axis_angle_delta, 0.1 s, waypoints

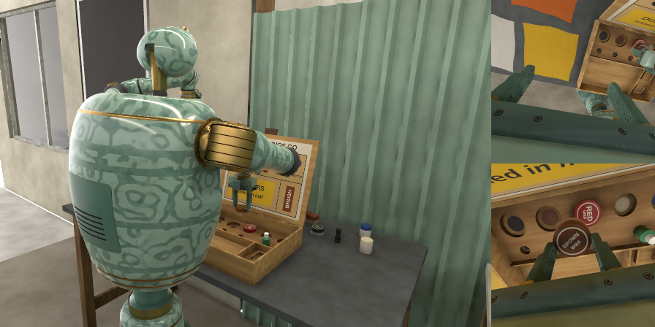R 481 36 128, 0 0 -100, 6 -100 0, 53. L 450 308 419, 0 0 -100, 0 -100 0, 110. Base. Camera -514 -686 599, 79 56 -23, 59 -81 4

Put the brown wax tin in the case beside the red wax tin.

right position: 0.3 3.4 -1.0; rotation: 0.19 -0.28 0.94 1.1; gripper: 4.8
left position: 0.0 0.0 0.0; rotation: -0.69 -0.59 -0.43 0.1
base: 0.0 0.0 0.0
